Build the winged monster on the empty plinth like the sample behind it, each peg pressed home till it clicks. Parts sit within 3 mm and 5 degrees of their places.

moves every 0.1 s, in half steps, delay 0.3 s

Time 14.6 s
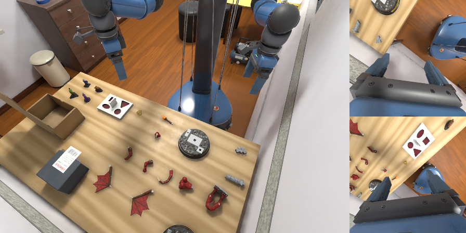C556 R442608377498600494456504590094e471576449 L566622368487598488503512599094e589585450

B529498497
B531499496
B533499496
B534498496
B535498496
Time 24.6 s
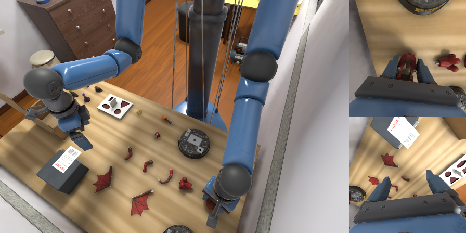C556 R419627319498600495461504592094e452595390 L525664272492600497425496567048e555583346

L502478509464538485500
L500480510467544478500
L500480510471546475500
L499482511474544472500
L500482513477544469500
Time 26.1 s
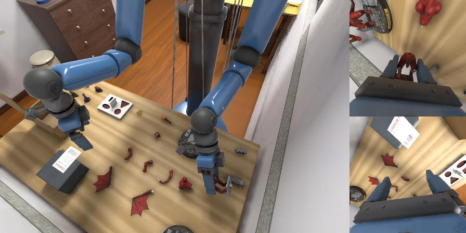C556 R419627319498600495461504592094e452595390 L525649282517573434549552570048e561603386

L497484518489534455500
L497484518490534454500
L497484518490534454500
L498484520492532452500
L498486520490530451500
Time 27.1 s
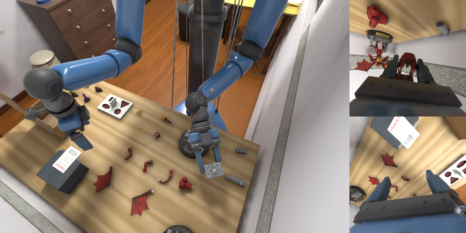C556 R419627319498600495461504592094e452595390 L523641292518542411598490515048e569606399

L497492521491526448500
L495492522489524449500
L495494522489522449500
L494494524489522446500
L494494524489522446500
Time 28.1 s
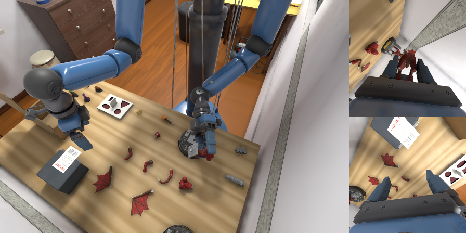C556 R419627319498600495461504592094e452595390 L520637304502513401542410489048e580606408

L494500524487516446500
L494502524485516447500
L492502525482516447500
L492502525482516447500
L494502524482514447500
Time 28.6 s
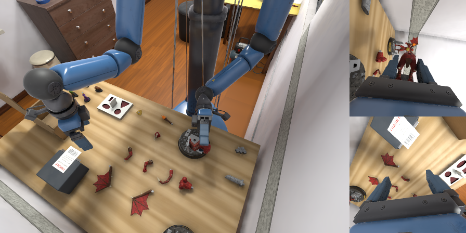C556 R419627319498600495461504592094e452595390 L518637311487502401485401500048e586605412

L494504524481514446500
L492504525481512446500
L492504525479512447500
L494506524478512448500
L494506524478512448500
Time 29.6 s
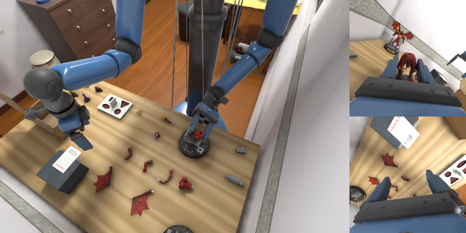C556 R419627319498600495461504592094e452595390 L514640325459492409415468542048e593603417

L497514515487506472500
L497518513495504481500
L498520507501504492500
L500514503
hold
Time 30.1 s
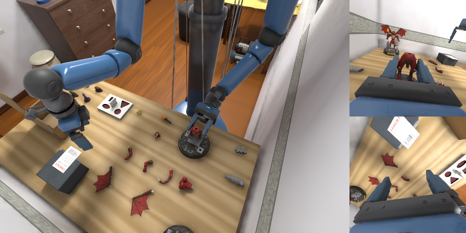C556 R419627319498600495461504592094e452595390 L513644329451493413413500549048e595602418

hold
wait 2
L499504498497498503500
L497508497495498504500
L496508498497500503500
L499506498
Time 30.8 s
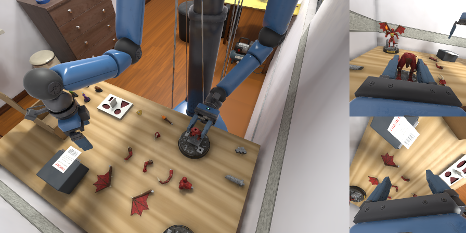C556 R419627319498600495461504592094e452595390 L513646330450494414413501550048e595602418

L500506500
L501506502
hold
L500502500
hold
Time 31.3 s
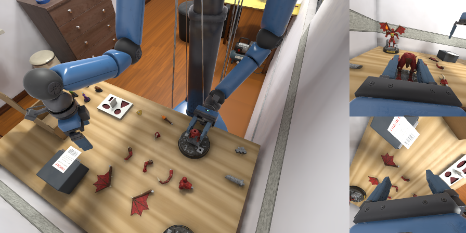C556 R419627319498600495461504592094e452595390 L512648329450491414413501550048e592603416

hold
L500504500
L500510500
L500510500
L500516500503500497500
L500520500
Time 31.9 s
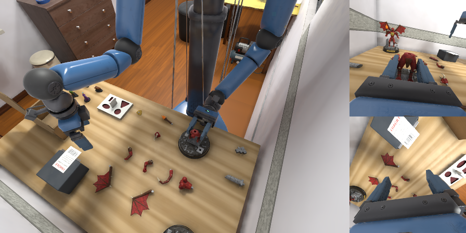C556 R419627319498600495461504592094e452595390 L512649329450491414413501550048e592603416

L498524501505500496500
hold
L500524500507502496500
hold
L500524500
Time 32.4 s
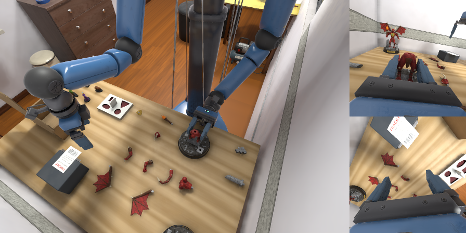C556 R419627319498600495461504592094e452595390 L512649329451490413413501549048e590604415

hold
L500528500
L500530500
L500530500
L498528501509502495500
L498528501
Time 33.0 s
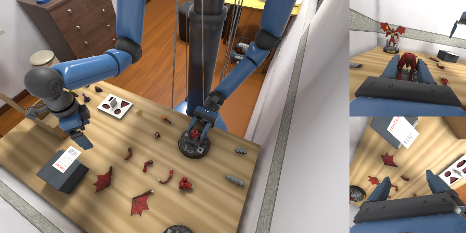C556 R419627319498600495461504592094e452595390 L512650329451490413413501549048e590604415

hold
L498526501
L498514501503500497500
L498502501500500500518
L498500501
hold
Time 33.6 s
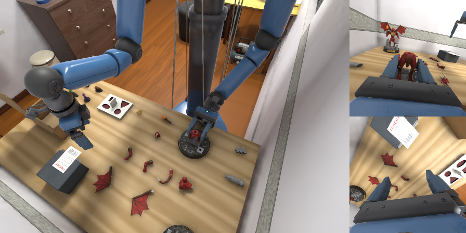C556 R419627319498600495461504592094e452595390 L512650329451490413413501549048e590604415

hold
hold
hold
R502502499500498500460 L503500503
R516508497497492503460 L510500515
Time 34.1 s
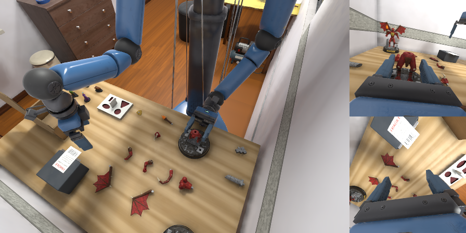C556 R418627319498600495461504592094e451595390 L512650329451490413413501549066e591604415

R535516495494486505460 L519500526502498499500
R553524492489478509500 L524490526514494501500
R566528489486472511460 L527480520527490504500
R577534486486468511460 L523474509537488503500
R581536485485464513463 L518472500541486502500
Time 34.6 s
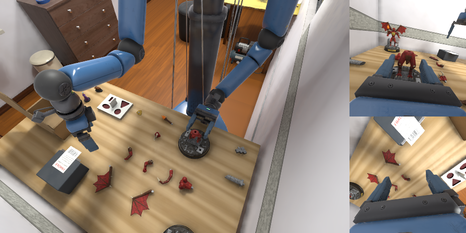C556 R423629318496600491454506588085e454597392 L515650333452492412412500548066e594603416

R581536482485464513500 L513470494542486504500
R580536483483466511500 L511472491542486504500
R581536485483466511500 L511472491542486504500
R582536486485464513500 L511470491542486504500
R584536485483462514500 L511470491545484504500
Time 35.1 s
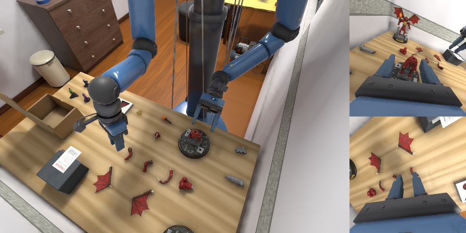C556 R445639313489596475427509568027e464602403 L520642334463523410408482534066e607598420

R590538483482462512500 L514472489548484505500
R594540482482460512500 L514474486549484503500
R591538482482462512500 L515478480551484505500
R581536485485466513500 L518486478551484505500
R567532486488470510500 L521500475548486505500
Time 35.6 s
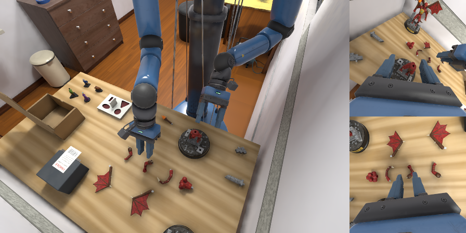C556 R469649309489589456407507537027e470605413 L524634331474558423406468509066e604598425

R551528486489476506500 L519512476544488503500
R533522486493486504500 L516516482535490502500
R515516487 L511516485528490503500
R505508493 L508514491520492502500
L506510495513496500500
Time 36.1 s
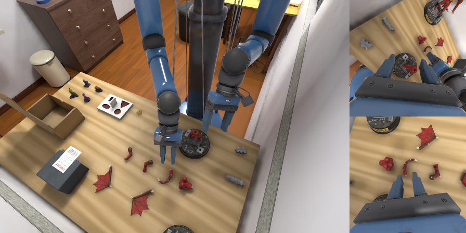C556 R488659305495582443400500509027e473605416 L529633324479586454408467480066e582605416

R501500502 L504504499507498499500
hold
hold
hold
hold
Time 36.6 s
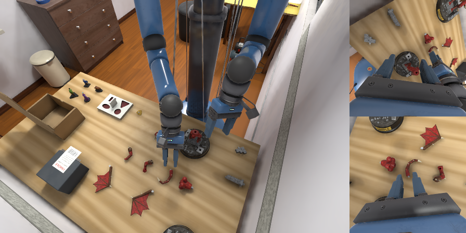C556 R489660304495582443400500509027e473605415 L530635323480591463409469473066e579605412

R500514487500498500500
R498530476
R498536473
R500532474
R499524483
R500514490500498500500
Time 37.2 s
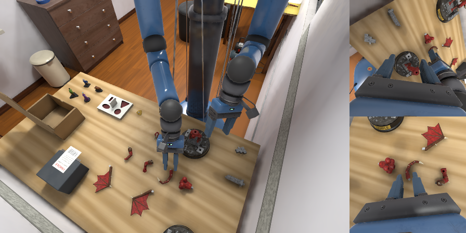C556 R489665300496582443400500508027e474604410 L530635323480591463409469473066e579605412

hold
hold
hold
R500500500500500500473
hold
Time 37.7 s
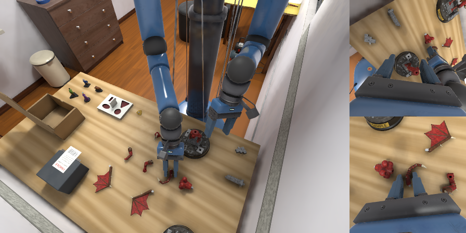C556 R488669297496582443400500507027e474603407 L530635323480591463409469473066e579605412

hold
hold
hold
hold
hold
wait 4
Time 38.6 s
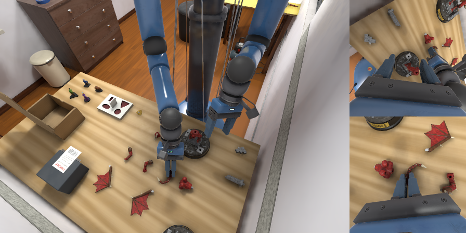C556 R488669297496582443400500507011e474603407 L530635323480591463409469473066e579605412

hold
R501482502 L497502503502492506500
R502466506502504499500 L494504505504486515500
R507464512505514491500 L492506509507478521500
R512468518509526480500 L492506512508472525500
R519470526512534474500 L490508513509466529500
R523470531514538470500 L487510513510462534500
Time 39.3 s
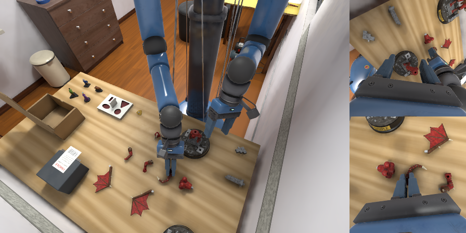C556 R489665297496582443400500508011e474603408 L530636323478590463412465468066e579605412

R527472535516540469500 L486512514512460537500
R528474537516542469500 L489510515512460537500
R529476535516542469500 L489510515511462535500
R529476535513540469500 L487510513511462535500
R527478535513536471500 L487508513512460537500
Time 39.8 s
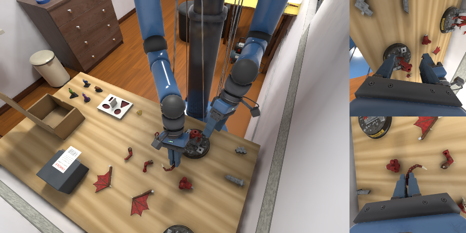C556 R494657305500589454411521540011e474604409 L527638326464585462441448439066e582604419

R525482534512532474500 L489508515512460537500
R521486529511528478500 L490510513511460535500
R519490526507520484500 L489510512511460535500
R516494523504510492500 L488510510511460535500
R512498518 L490510510511462535500
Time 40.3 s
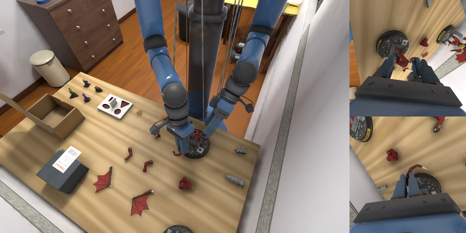C556 R502651314511592463440535571011e474604413 L523641330452575455488443418066e587602428

R506500511 L490510510512462537500
L489510509512460537500
R500500500502500499500 L491512508511460535500
R500500500 L491510508511462535500
R500498500500500500500 L491510505511464532500
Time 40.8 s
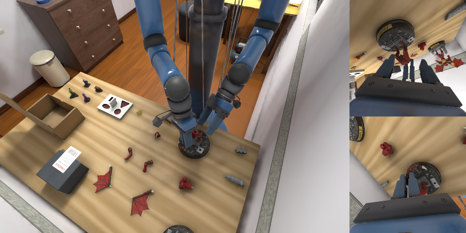C556 R505649320514593465449537578011e474605416 L520644333448564443537457418066e593599434

L493510504511466529500
R500500500 L491512502511468529500
L490512500510468531500
L488514495508472525500
L482522484504482515500
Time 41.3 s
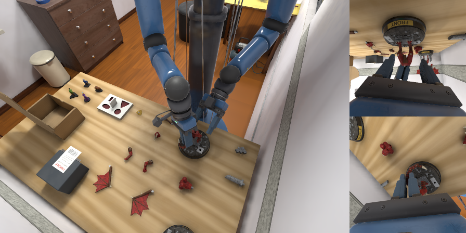C556 R505649320514593466450537578011e474605416 L518647335452554431576485436066e602598430

L479526478502492506500
L483520480
L491510486500500500460
L498504494500500500460
L502500499500500500460
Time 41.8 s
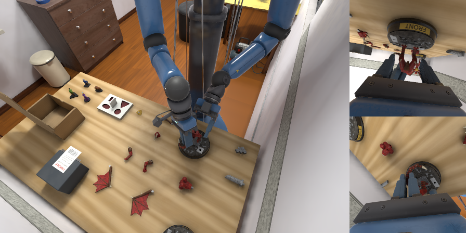C556 R505649320514593466450537578011e474605416 L514652332457550425586500450066e599600423

hold
hold
L498500501500500500460
L498500501500500500490
L498500501500500500490
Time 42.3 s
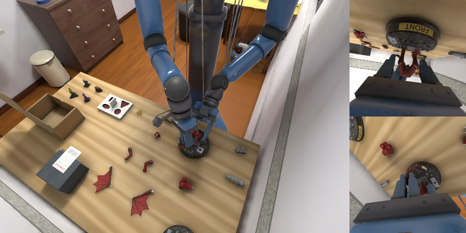C556 R505649320514593466450537578011e474605416 L513654330457550425587500450050e597601423

L498500501500500500490
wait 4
R500498500504494505500
R500496500509488508500
R502496499512484508500
R502498499512484508500
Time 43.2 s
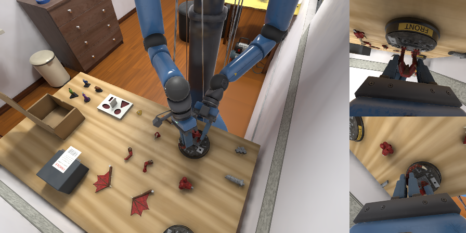C556 R505649320514593467448535578011e474605415 L513654330457550425587500450048e597601422

R500498500
R500498500501498502500
hold
hold
R501500507501498502500
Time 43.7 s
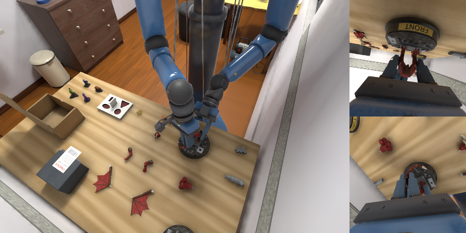C556 R506648319511596475438526574011e476604410 L513654330457550425587500450048e597601422

R502500512
R503500510
R504498507
R504498507
R505500509500500500500
hold
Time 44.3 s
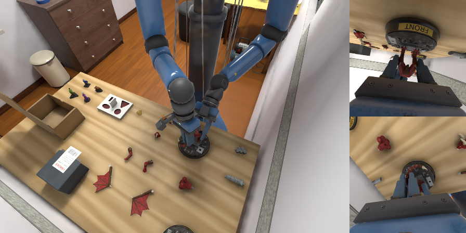C556 R506649321511596476438525574011e476604411 L513654330457550425587500450048e597601422

hold
R501500502502500499500
R500500497500500497500
hold
R501498502
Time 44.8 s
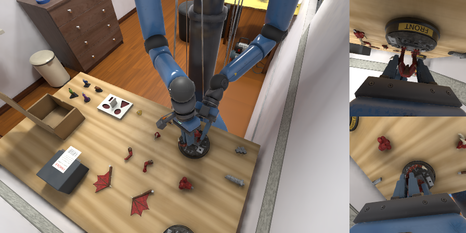C556 R506648321510596475438526574011e475604411 L513654330457550425587500450048e598601423

R502498506
R504500507
hold
hold
hold
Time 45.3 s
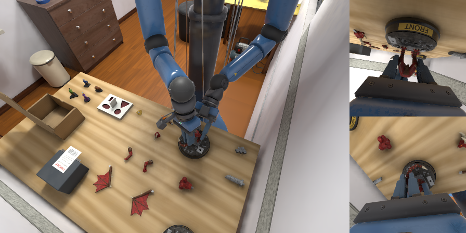C556 R507648322511596474438527574011e475604412 L513654330457550425587500450048e597601423

hold
R501500504 L497500500
R504500507
R505500509 L496502495
R505500512502500499500 L495502494
R507500515504498499500 L492502491
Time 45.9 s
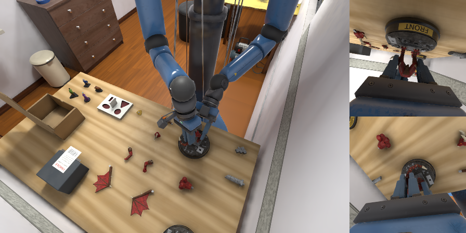C556 R508649323511596474438527574011e475604412 L513654330457550425587500450048e597601422

R508498516506498498500 L491502489
R510500518
L491502486
hold
hold
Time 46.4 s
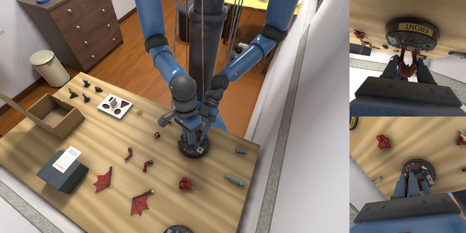C556 R508648323510596473439527574011e475604413 L513654330457550425586500450048e597601423

R505500509503498497500 L495502494500500500500
R500500503500500500500 L497500500
R498500501
L498500501
hold
hold
